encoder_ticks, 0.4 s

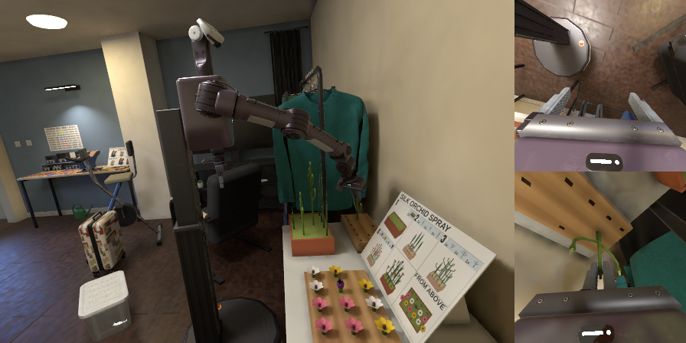R joints 70 4 -113 35 -32 4 97, 687 -42 160, 39 25 -88, -54 84 0, 9. L joints 50 121 -135 137 -11 -28 74, 47 365 209, 0 0 -100, 0 100 0, 110. Torso joints 923. Base. Camera 101 -1103 614, 11 97 -24, 99 -14 -10
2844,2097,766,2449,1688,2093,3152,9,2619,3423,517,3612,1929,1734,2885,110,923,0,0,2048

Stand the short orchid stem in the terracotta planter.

2940,2186,777,2638,1635,2048,3202,0,2619,3422,515,3611,1930,1734,2884,110,923,0,0,2048
